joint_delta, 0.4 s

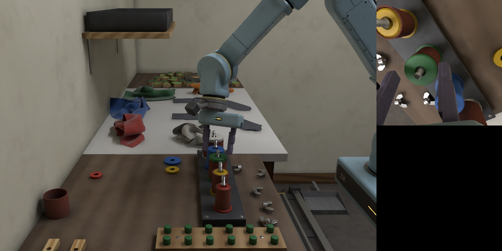R joints -3 33 -5 106 23 46 72, 578 51 102, 13 32 -94, 92 -38 0, 51. Torso joints 468. Base. Camera 635 910 444, -1 -95 -32, -100 1 0

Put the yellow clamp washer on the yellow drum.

R539550498343398654433497
